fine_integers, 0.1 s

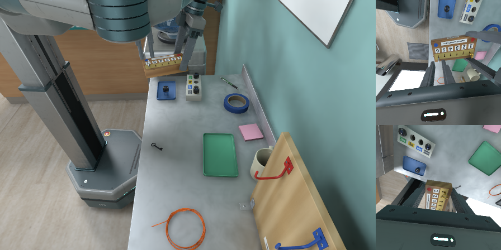R 544 -121 249, -27 -11 -96, 37 -93 0, 80. L 443 -183 303, 10 -24 -97, 93 37 0, 22. Camera 632 -808 649, -6 68 -73, 100 8 -1
54361,-12146,24938,29956,5752,-4431,7960,44329,-18299,30329,16355,24138,-2161,2228

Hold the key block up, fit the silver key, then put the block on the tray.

54372,-12151,25005,29928,5747,-4507,6950,44441,-18109,28755,16341,24089,-2072,2228
